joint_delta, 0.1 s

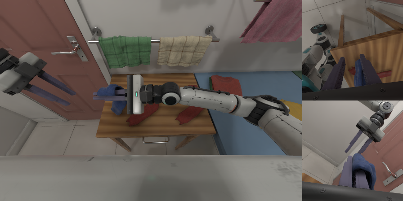R joints 57 26 -80 114 72 -15 136, 360 193 1032, 6 99 -13, 85 2 53, 4. L joints 104 84 -99 109 113 -85 110, 382 340 990, 1 -38 -93, 100 -7 4, 40. Torso joints 371. Base. Head 0 56. Camera 141 0 1328, 56 0 -83, 0 -100 0

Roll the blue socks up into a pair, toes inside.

R526501483501488494453496 B500500500 E500499
